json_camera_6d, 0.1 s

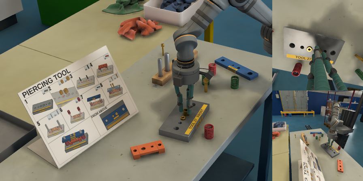R 194 69 1732, 8 83 55, -48 -45 75, 24. Base. Camera 1081, -8 -83 -55
{"arm": {"position": [0.194, 0.069, 1.732], "rotation": [-0.873, 0.323, -0.366, -0.483, -0.454, 0.749], "gripper": 0.024}, "base": [0.000, 0.000, 0.000]}

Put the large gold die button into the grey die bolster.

{"arm": {"position": [0.195, 0.077, 1.737], "rotation": [-0.873, 0.322, -0.367, -0.483, -0.454, 0.749], "gripper": 0.013}, "base": [0.000, 0.000, 0.000]}
